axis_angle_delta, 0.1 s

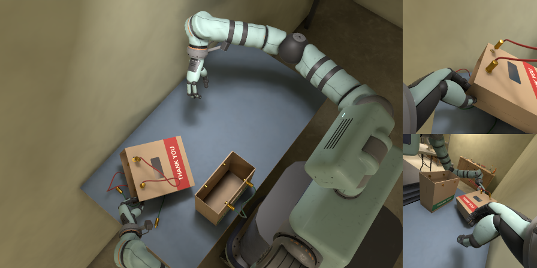R 539 -89 219, -34 -1 -94, -7 100 2, 32, tips 13 17 105, 17 62 105, 3 62 105. L 495 290 96, 3 -77 -63, -100 -5 2, 0, tips 8 -32 104, 17 -40 104, 4 -49 108. Base. Camera 172 406 1310, 23 -31 -92, -80 -60 0

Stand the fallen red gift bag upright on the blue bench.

right position: 0.0 0.0 0.0; thumb: 0.0 0.0 0.0; index: 0.1 0.0 0.0; middle: 0.0 0.0 0.0
left position: 0.1 -1.2 1.6; rotation: 1.00 0.10 0.03 6.3; thumb: 0.8 -1.1 -0.4; index: 0.0 0.4 -0.2; middle: 0.0 1.0 -0.5
base: 0.0 0.0 0.0
